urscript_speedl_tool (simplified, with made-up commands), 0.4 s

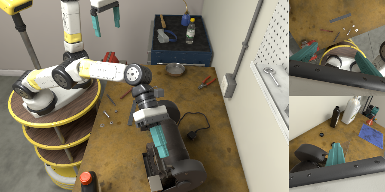R 55 576 355, 30 55 -78, -71 -42 -57, 0. L -171 446 927, 0 100 0, -63 0 -77, 110. Camera 930, 0 68 73, 100 1 0

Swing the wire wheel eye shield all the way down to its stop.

right: speedl(in_tool([-0.020, 0.007, 0.001, 0.00, 0.02, -0.02]), a=5)
right: rq_move(255)
left: speedl(in_tool([0.000, 0.000, 0.000, 0.00, 0.00, 0.00]), a=5)
left: rq_move(0)
